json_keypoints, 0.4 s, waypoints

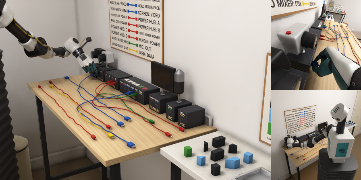R 473 -532 47, 23 -40 -89, -86 -51 1, 4, tips 13 35 123, 15 63 126, 6 45 63, -11 43 56, -22 42 51. Base. Camera -1548 -973 600, 95 10 -31, 9 -100 -3
{"arm": {"points": [445.3, -483.5, 153.1, 483.4, -525.5, 46.6, 462.8, -537.8, 46.8], "thumb": [12.9, 34.8, 123.3], "index": [15.1, 63.0, 125.5], "middle": [6.1, 44.7, 63.0], "ring": [-10.5, 43.0, 56.4], "little": [-21.8, 41.8, 51.2]}, "base": [0.0, 0.0, 0.000]}

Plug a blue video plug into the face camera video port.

{"arm": {"points": [448.3, -489.1, 153.1, 485.8, -532.6, 47.2, 468.7, -542.9, 47.3], "thumb": [17.9, 62.8, 111.3], "index": [21.3, 32.8, 112.3], "middle": [6.1, 44.8, 63.6], "ring": [-10.7, 43.1, 56.2], "little": [-21.5, 41.1, 51.4]}, "base": [0.1, -0.1, 0.000]}
